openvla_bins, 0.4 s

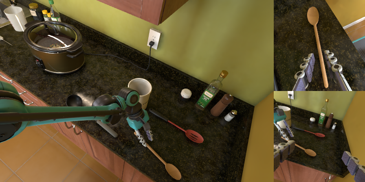R 141 339 457, 37 -38 85, 90 38 -22, 116. L 47 230 762, 31 81 50, -72 54 -44, 28. Camera 793, 10 -62 -77

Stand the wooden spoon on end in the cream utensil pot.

128 128 128 128 128 128 255 130 138 135 128 128 129 55
